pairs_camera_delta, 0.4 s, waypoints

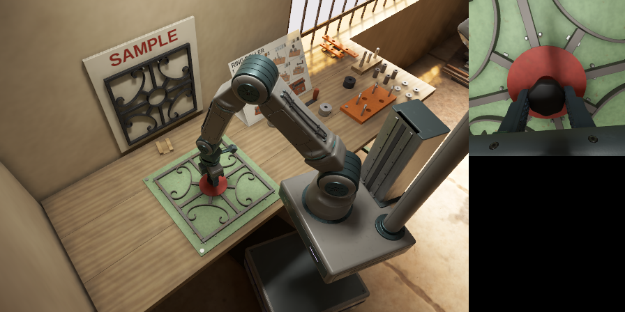R -84 88 1293, 0 61 79, 48 69 -53, 42. Base. Camera 1134, 0 -61 -79

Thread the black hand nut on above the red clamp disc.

position x=+1 y=+2 z=+1 rotation rx=-0.1 ry=+24.0 rz=+30.4 grip=+14 | base forward=+0 left=+0 turn_left=+0.0
